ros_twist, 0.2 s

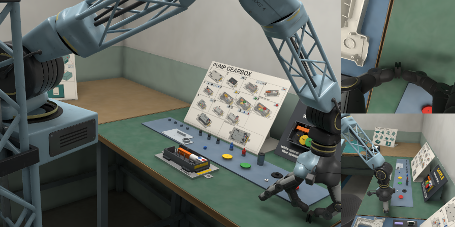R 492 -584 25, 1 -1 -100, 4 100 -1, 15, tips 0 -20 158, 30 125 157, 0 18 160, -30 125 157. Camera -465 -759 579, 79 53 -32, 57 -82 5

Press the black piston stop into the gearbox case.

twist: {linear: {x: 0.001, y: -0.002, z: 0.000}, angular: {x: 0.00, y: 0.00, z: 0.00}}
gripper: {position: 0.015}
thumb: {thumb_x: 0.000, thumb_y: 0.000, thumb_z: 0.000}
index: {index_x: 0.000, index_y: 0.000, index_z: 0.000}
middle: {middle_x: 0.000, middle_y: 0.000, middle_z: 0.000}
ring: {ring_x: 0.000, ring_y: 0.000, ring_z: 0.000}
